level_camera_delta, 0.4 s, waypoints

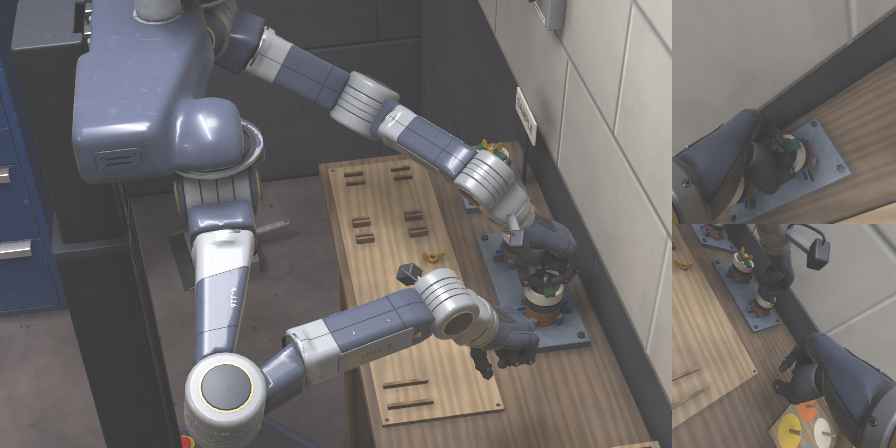R 172 1178 1076, 0 100 1, 79 -1 61, 5, tips 15 32 124, 15 61 125, 6 44 75, -10 40 66, -21 39 59. L 275 1226 1285, -5 100 -4, -99 -5 -15, 4, tips 18 -33 106, 18 -60 108, 6 -45 63, -10 -43 56, -22 -42 51. Base. Camera 1299, -3 64 76, 100 5 0

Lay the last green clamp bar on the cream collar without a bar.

R500500501500500500501t500500501i499501500m500500500r500500500l501500500 L493481510500500500508t500505500i499494500m500501501r500501501l500500500 B500500500
